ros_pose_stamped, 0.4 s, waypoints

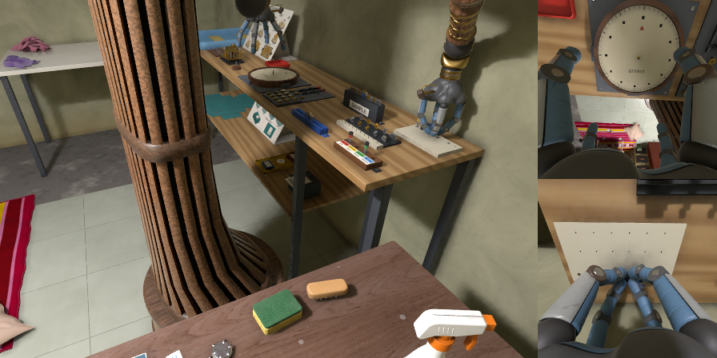R 694 -403 933, 0 0 -100, 81 59 0, 10, tips 0 -15 179, 15 0 179, 0 15 179, -16 0 179. L 550 461 1071, 0 0 -100, 64 -77 0, 195, tips 0 110 179, 110 0 179, 0 -110 179, -110 0 179. Base. Camera -394 -981 1447, 47 69 -55, 82 -57 0
right_pose: {position: {x: 0.6942, y: -0.4027, z: 0.9328}, orientation: {x: -0.455, y: -0.890, z: 0.001, w: 0.000}}
right_gripper: {position: 0.0101}
right_thumb: {thumb_x: 0.0000, thumb_y: -0.0147, thumb_z: 0.1794}
right_index: {index_x: 0.0147, index_y: 0.0003, index_z: 0.1794}
right_middle: {middle_x: -0.0002, middle_y: 0.0151, middle_z: 0.1793}
right_ring: {ring_x: -0.0155, ring_y: -0.0002, ring_z: 0.1788}
left_pose: {position: {x: 0.5505, y: 0.4606, z: 1.0711}, orientation: {x: 0.940, y: 0.341, z: -0.001, w: 0.000}}
left_gripper: {position: 0.1954}
left_thumb: {thumb_x: 0.0000, thumb_y: 0.1097, thumb_z: 0.1788}
left_index: {index_x: 0.1098, index_y: 0.0000, index_z: 0.1788}
left_middle: {middle_x: 0.0000, middle_y: -0.1098, middle_z: 0.1788}
left_ring: {ring_x: -0.1098, ring_y: 0.0000, ring_z: 0.1788}
base: {forward: 0.0000, left: 0.0000, turn_left: 0.000}

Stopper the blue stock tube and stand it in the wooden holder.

right_pose: {position: {x: 0.6951, y: -0.3983, z: 0.9651}, orientation: {x: -0.455, y: -0.890, z: 0.001, w: 0.000}}
right_gripper: {position: 0.0000}
right_thumb: {thumb_x: 0.0000, thumb_y: -0.0128, thumb_z: 0.1790}
right_index: {index_x: 0.0130, index_y: 0.0004, index_z: 0.1785}
right_middle: {middle_x: -0.0003, middle_y: 0.0124, middle_z: 0.1780}
right_ring: {ring_x: -0.0135, ring_y: -0.0002, ring_z: 0.1777}
left_pose: {position: {x: 0.5503, y: 0.4605, z: 1.0713}, orientation: {x: 0.940, y: 0.341, z: -0.001, w: 0.000}}
base: {forward: -0.0001, left: 0.0000, turn_left: 0.000}
